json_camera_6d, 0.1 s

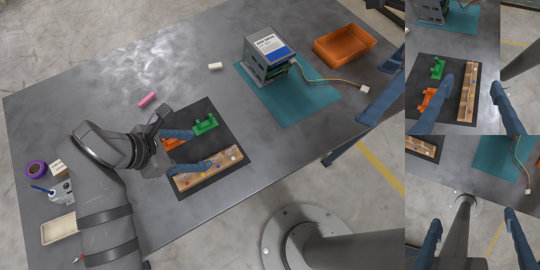R 337 -82 457, 8 43 90, 54 -78 33, 124. L -17 37 567, 62 4 78, 47 78 -41, 75. Camera 709, -8 -43 -90
{"right": {"position": [0.337, -0.082, 0.457], "rotation": [-0.837, -0.458, 0.299, 0.541, -0.776, 0.326], "gripper": 0.124}, "left": {"position": [-0.017, 0.037, 0.567], "rotation": [0.630, -0.622, -0.465, 0.466, 0.782, -0.414], "gripper": 0.075}}

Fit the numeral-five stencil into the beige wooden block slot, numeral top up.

{"right": {"position": [0.337, -0.082, 0.457], "rotation": [-0.837, -0.458, 0.299, 0.540, -0.776, 0.326], "gripper": 0.124}, "left": {"position": [-0.018, 0.036, 0.563], "rotation": [0.629, -0.622, -0.467, 0.463, 0.782, -0.418], "gripper": 0.075}}
